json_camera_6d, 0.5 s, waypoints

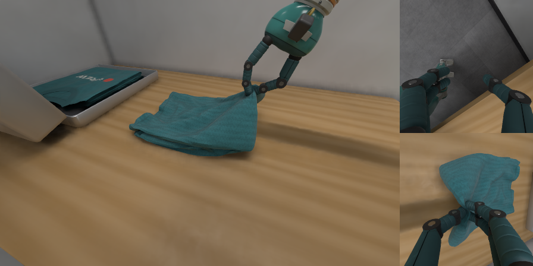R 120 -100 321, -38 68 62, -86 -51 3, 0, tips 0 -7 145, 12 5 147, -12 5 146. L -362 175 59, -1 76 65, -42 -60 69, 61, tips 0 40 146, 12 -38 146, -12 -38 147. Base. Head -25 40. Camera 254, 0 -77 -64
{"right": {"position": [0.120, -0.100, 0.321], "rotation": [-0.335, 0.527, -0.781, -0.860, -0.509, 0.026], "gripper": 0.000, "thumb": [0.000, -0.007, 0.145], "index": [0.012, 0.005, 0.147], "middle": [-0.012, 0.005, 0.146]}, "left": {"position": [-0.362, 0.175, 0.059], "rotation": [-0.908, 0.263, -0.326, -0.418, -0.595, 0.686], "gripper": 0.061, "thumb": [0.000, 0.040, 0.146], "index": [0.012, -0.038, 0.146], "middle": [-0.012, -0.038, 0.147]}, "base": [0.000, 0.000, 0.000], "head": [-0.438, 0.699]}

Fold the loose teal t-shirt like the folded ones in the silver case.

{"right": {"position": [0.110, -0.142, 0.295], "rotation": [-0.334, 0.526, -0.782, -0.860, -0.509, 0.025], "gripper": 0.000, "thumb": [0.000, 0.021, 0.126], "index": [0.012, -0.019, 0.133], "middle": [-0.012, -0.019, 0.133]}, "left": {"position": [-0.362, 0.175, 0.059], "rotation": [-0.908, 0.263, -0.326, -0.418, -0.595, 0.686], "gripper": 0.061, "thumb": [0.000, 0.039, 0.146], "index": [0.012, -0.038, 0.146], "middle": [-0.012, -0.039, 0.147]}, "base": [0.000, 0.000, 0.000], "head": [-0.433, 0.696]}
